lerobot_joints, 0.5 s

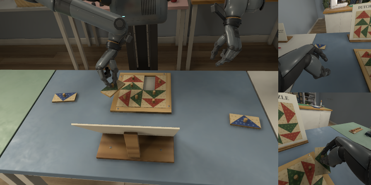R joints 100 61 -101 127 -125 87 -18, 480 -125 85, 39 21 -90, 49 -87 1, 0, tips 17 38 124, 25 61 125, 6 44 68, -13 41 60. L joints 86 128 -104 129 -82 32 -137, 432 308 132, 5 -45 -89, -94 -33 11, 15, tips 17 -25 124, 25 -68 125, 6 -43 75, -13 -40 66. Torso joints 625. Camera 1103 20 620, -72 -4 -69, 1 100 -7
{"right_j1.pos": 99.6, "right_j2.pos": 60.8, "right_j3.pos": -100.6, "right_j4.pos": 127.4, "right_j5.pos": -125.1, "right_j6.pos": 87.5, "right_j7.pos": -18.5, "right_grip.pos": 0, "right_thumb_x.pos": 16.6, "right_thumb_y.pos": 37.8, "right_thumb_z.pos": 124.1, "right_index_x.pos": 24.8, "right_index_y.pos": 61.0, "right_index_z.pos": 124.9, "right_middle_x.pos": 5.6, "right_middle_y.pos": 43.7, "right_middle_z.pos": 68.0, "right_ring_x.pos": -13.3, "right_ring_y.pos": 41.2, "right_ring_z.pos": 60.4, "left_j1.pos": 86.1, "left_j2.pos": 128.3, "left_j3.pos": -103.7, "left_j4.pos": 129.3, "left_j5.pos": -82.0, "left_j6.pos": 32.0, "left_j7.pos": -136.6, "left_grip.pos": 15, "left_thumb_x.pos": 16.8, "left_thumb_y.pos": -24.6, "left_thumb_z.pos": 124.1, "left_index_x.pos": 25.4, "left_index_y.pos": -68.0, "left_index_z.pos": 125.0, "left_middle_x.pos": 5.6, "left_middle_y.pos": -43.4, "left_middle_z.pos": 74.7, "left_ring_x.pos": -13.1, "left_ring_y.pos": -40.3, "left_ring_z.pos": 66.2, "t1.pos": 625.0}

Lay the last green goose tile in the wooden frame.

{"right_j1.pos": 103.0, "right_j2.pos": 46.7, "right_j3.pos": -97.5, "right_j4.pos": 130.5, "right_j5.pos": -126.6, "right_j6.pos": 87.1, "right_j7.pos": -21.8, "right_grip.pos": 0, "right_thumb_x.pos": 17.7, "right_thumb_y.pos": 43.0, "right_thumb_z.pos": 122.7, "right_index_x.pos": 24.7, "right_index_y.pos": 56.6, "right_index_z.pos": 123.6, "right_middle_x.pos": 5.6, "right_middle_y.pos": 43.7, "right_middle_z.pos": 68.8, "right_ring_x.pos": -13.3, "right_ring_y.pos": 41.3, "right_ring_z.pos": 60.3, "left_j1.pos": 86.1, "left_j2.pos": 128.3, "left_j3.pos": -103.7, "left_j4.pos": 129.3, "left_j5.pos": -82.1, "left_j6.pos": 32.0, "left_j7.pos": -136.6, "left_grip.pos": 15, "left_thumb_x.pos": 16.8, "left_thumb_y.pos": -24.4, "left_thumb_z.pos": 124.1, "left_index_x.pos": 25.6, "left_index_y.pos": -68.5, "left_index_z.pos": 125.0, "left_middle_x.pos": 5.6, "left_middle_y.pos": -43.5, "left_middle_z.pos": 74.2, "left_ring_x.pos": -13.2, "left_ring_y.pos": -40.3, "left_ring_z.pos": 66.3, "t1.pos": 625.2}
